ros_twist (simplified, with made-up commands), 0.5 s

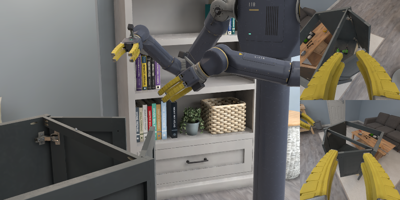R 459 -512 1066, 86 37 -34, 39 -92 -2, 64. L 669 -61 985, 30 -75 -59, -95 -23 -19, 33. Camera 1824 972 1341, -70 -68 -23, -69 72 -3

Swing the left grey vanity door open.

right_twist: {linear: {x: 0.181, y: 0.128, z: -0.116}, angular: {x: -0.05, y: 0.49, z: -0.41}}
right_gripper: {position: 0.040}
left_twist: {linear: {x: 0.054, y: -0.219, z: -0.110}, angular: {x: 0.43, y: 0.36, z: -0.14}}
left_gripper: {position: 0.016}
